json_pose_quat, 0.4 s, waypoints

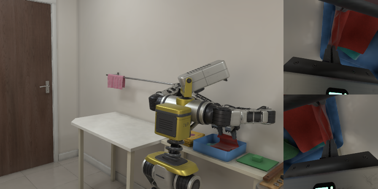R 520 -96 109, 40 -5 -91, 91 -9 41, 2. L 530 11 109, 40 -4 -91, -91 9 -41, 3. Base. Camera -1133 -798 649, 71 69 -16, 70 -71 4
{"right": {"position": [0.520, -0.096, 0.109], "rotation": [0.156, 0.726, 0.656, 0.137], "gripper": 0.002}, "left": {"position": [0.530, 0.011, 0.109], "rotation": [0.139, -0.655, 0.726, -0.155], "gripper": 0.003}, "base": [0.000, 0.000, 0.000]}

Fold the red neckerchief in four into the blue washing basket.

{"right": {"position": [0.495, -0.093, 0.086], "rotation": [0.118, 0.733, 0.662, 0.102], "gripper": 0.003}, "left": {"position": [0.506, 0.014, 0.086], "rotation": [0.105, -0.663, 0.732, -0.117], "gripper": 0.004}}
